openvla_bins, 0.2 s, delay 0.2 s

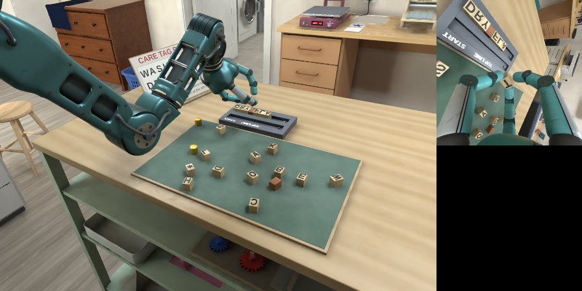R 88 -134 860, 71 41 57, 70 -28 -66, 23, tips 0 -21 152, 14 8 150, -18 11 152. Base. Camera 494, -6 -83 -55

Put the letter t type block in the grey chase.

143 117 133 149 154 202 14 128 128 128 128 128 128 128 128 128 128 128 128
